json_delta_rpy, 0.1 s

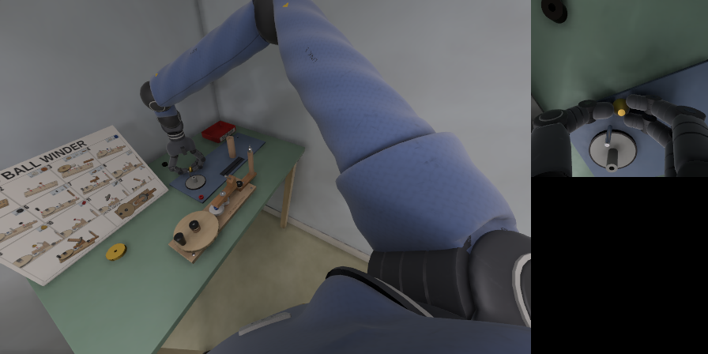R 835 -3 13, -1 0 -100, 14 -99 0, 16, tips 0 -20 158, 15 19 160, -15 18 160. Base. Camera 130 -40 577, 63 -32 -70, -45 -89 0

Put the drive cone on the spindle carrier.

{"arm": {"grip": 0.00}}
